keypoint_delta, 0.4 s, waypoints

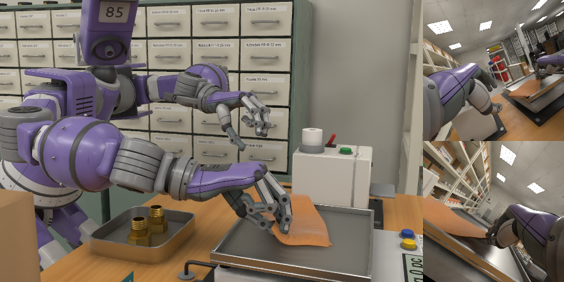R 97 248 610, 64 75 -14, 74 -66 -17, 0, tips 14 37 125, 26 47 124, 6 50 125, -10 43 56. L 77 177 885, 35 76 -54, -66 62 43, 39, tips 15 -20 124, 23 -74 125, 6 -74 125, -10 -40 66. Camera 333, 0 20 98, 100 0 0

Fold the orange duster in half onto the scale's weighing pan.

R491500474498500489498500487t504522491i494490496m500491495r500500501 L483456547485521549503535543t500501500i500500500m500500500r500501499
